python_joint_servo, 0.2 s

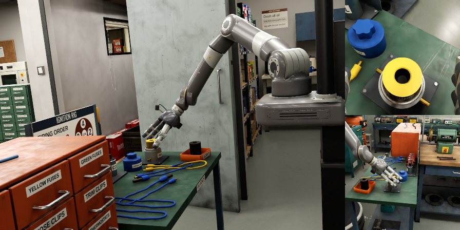R joints 50 59 25 93 48 31 -41, 719 -197 102, 59 39 -70, 56 -83 0, 152, tips 0 -90 177, 30 88 181, 0 86 180, -30 91 178. Torso joints 860. Base. Camera -45 1403 502, 37 -91 -16, -93 -36 -9
arm.servo_j([0.875, 1.035, 0.437, 1.616, 0.830, 0.536, -0.709])
arm.gripper.move(0.152)
arm.move_thumb(0.000, -0.090, 0.177)
arm.move_index(0.030, 0.088, 0.181)
arm.move_middle(0.000, 0.086, 0.180)
arm.move_ring(-0.030, 0.091, 0.178)
torso.move(0.860)
base.move(0.000, 0.000, 0.000)

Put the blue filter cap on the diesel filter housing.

arm.servo_j([0.869, 1.028, 0.431, 1.615, 0.820, 0.540, -0.706])
arm.move_thumb(0.000, -0.089, 0.176)
arm.move_index(0.030, 0.087, 0.178)
arm.move_middle(0.000, 0.085, 0.178)
arm.move_ring(-0.030, 0.086, 0.179)
